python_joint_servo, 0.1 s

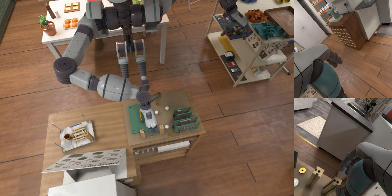R joints 115 20 -108 97 53 -66 86, 766 95 168, 0 0 -100, 100 9 0, 38, tips 21 29 153, 34 87 155, 9 87 154. L joints 88 136 -63 128 74 -72 69, 267 739 409, 0 1 -100, -38 -92 -1, 119, tips 22 14 152, 30 -130 154, 6 -130 154. Torso joints 489. Base. Camera 1173 58 1210, -52 3 -86, 12 99 -4
right.servo_j([2.016, 0.340, -1.876, 1.691, 0.918, -1.150, 1.495])
right.gripper.move(0.038)
right.move_thumb(0.021, 0.029, 0.153)
right.move_index(0.034, 0.087, 0.155)
right.move_middle(0.009, 0.087, 0.154)
left.servo_j([1.542, 2.377, -1.105, 2.230, 1.297, -1.256, 1.206])
left.gripper.move(0.119)
left.move_thumb(0.022, 0.014, 0.152)
left.move_index(0.030, -0.130, 0.154)
left.move_middle(0.006, -0.130, 0.154)
torso.move(0.489)
base.move(0.000, 0.000, 0.000)

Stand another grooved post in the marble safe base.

right.servo_j([2.002, 0.339, -1.879, 1.686, 0.904, -1.145, 1.499])
left.servo_j([1.542, 2.376, -1.106, 2.229, 1.297, -1.256, 1.206])
